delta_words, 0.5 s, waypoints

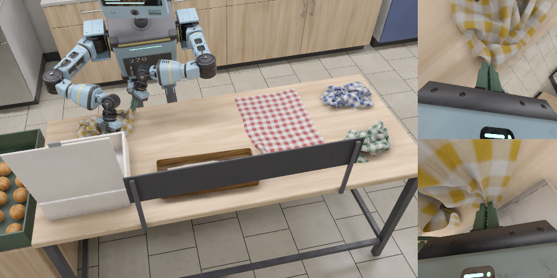R -542 1369 1334, -20 89 -41, 89 -1 -46, 3. L -438 1330 1548, -39 91 -16, -74 -20 65, 2. Base. Camera 1386, -2 71 70, 100 3 0

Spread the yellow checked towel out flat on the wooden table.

R left 1 up 32 away 12 tipaway 6 cw 8 tipright 4 close 3 L right 22 up 21 near 2 tipnear 3 cw 6 tipright 5 close 2
